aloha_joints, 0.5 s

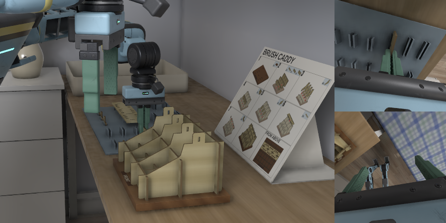R joints 146 54 -89 107 -70 105 -124, 462 -276 1042, 0 1 -100, 1 -100 -1, 110. L joints 139 73 -121 121 87 -76 -21, 422 371 806, 0 1 -100, -92 -38 0, 3. Torso joints 339. Base. Camera 637 -994 1200, -10 96 -24, 99 11 2
[2.431, 1.280, -2.108, 2.104, 1.516, -1.323, -0.369, 0.03, 2.541, 0.948, -1.551, 1.876, -1.216, 1.832, -2.173, 1.00, 0.339, 0.000, 0.000, 0.000]

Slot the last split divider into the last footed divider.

[2.515, 1.261, -2.037, 2.135, 1.614, -1.434, -0.164, 0.00, 2.541, 0.948, -1.550, 1.875, -1.216, 1.832, -2.173, 1.00, 0.339, 0.000, 0.000, 0.000]
